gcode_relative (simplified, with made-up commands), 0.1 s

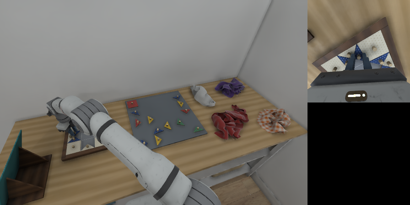R 646 437 840, 0 0 -100, 90 -43 0, 22. Base. Camera 3 126 1577, 70 -21 -68, -29 -96 0

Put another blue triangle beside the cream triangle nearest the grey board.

G91 G1 X0.0 Y0.0 Z5.2
